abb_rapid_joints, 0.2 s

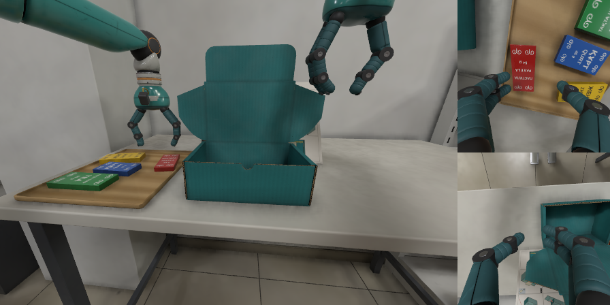R joints 113 60 -71 93 104 -98 -29, 512 -150 216, 0 1 -100, 1 100 1, 30, tips 0 -24 146, 12 23 146, -12 23 147. L joints 106 50 -87 52 102 -83 -53, 650 257 78, 0 0 -100, -21 98 0, 76, tips 0 47 145, 12 -46 147, -12 -46 146. Torso joints 433. Base. Head 5 18. Camera 196 9 193, 95 9 -30, 9 -100 0
T_ROB_R: MoveAbsJ [113.1,59.9,-70.5,92.9,103.8,-97.8,-29.4], vmax, fine, tool0;
T_ROB_R: g_MoveTo 29.6;
T_ROB_R: Set_thumb [0.0,-23.9,145.5];
T_ROB_R: Set_index [11.5,22.6,146.4];
T_ROB_R: Set_middle [-11.5,23.0,146.7];
T_ROB_L: MoveAbsJ [106.1,49.6,-87.1,52.2,101.9,-82.7,-53.3], vmax, fine, tool0;
T_ROB_L: g_MoveTo 75.7;
T_ROB_L: Set_thumb [0.0,47.1,145.4];
T_ROB_L: Set_index [11.5,-45.9,146.6];
T_ROB_L: Set_middle [-11.5,-45.6,146.4];
Set_torso [432.9];
Set_base [0.0,0.0,0.0];
Set_head [5.2,17.7];

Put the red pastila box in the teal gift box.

T_ROB_R: MoveAbsJ [113.0,59.8,-70.6,93.0,103.8,-97.8,-29.3], vmax, fine, tool0;
T_ROB_R: Set_thumb [0.0,-23.6,145.2];
T_ROB_R: Set_index [11.5,23.2,146.3];
T_ROB_R: Set_middle [-11.5,23.8,146.7];
T_ROB_L: MoveAbsJ [104.3,46.6,-88.9,51.6,102.0,-79.3,-51.7], vmax, fine, tool0;
T_ROB_L: g_MoveTo 67.1;
T_ROB_L: Set_thumb [0.0,42.7,145.4];
T_ROB_L: Set_index [11.5,-41.4,146.6];
T_ROB_L: Set_middle [-11.5,-41.2,146.4];
Set_base [-0.1,0.0,0.0];
